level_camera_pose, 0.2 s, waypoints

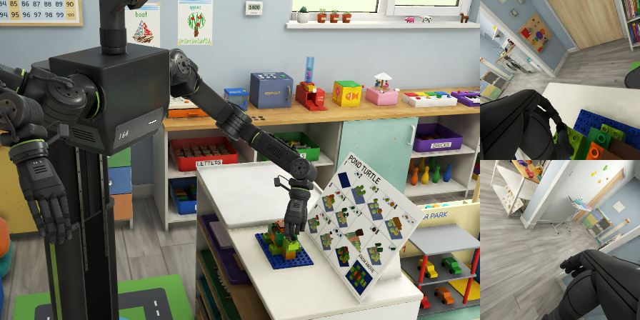R -305 489 810, -1 100 0, 63 1 -77, 81, tips 13 -10 103, 18 89 104, 3 90 105, -11 90 102, -24 88 86. L 188 826 1344, 0 100 0, 25 0 97, 5, tips 15 -26 90, 15 -50 91, 6 -38 52, -9 -36 47, -19 -35 42. Base. Camera 910, 2 40 92, 100 -5 0
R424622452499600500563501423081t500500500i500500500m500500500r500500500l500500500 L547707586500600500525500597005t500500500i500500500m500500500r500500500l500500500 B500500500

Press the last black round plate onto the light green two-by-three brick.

L547708586500600500525500597000t500495498i501505498m500500501
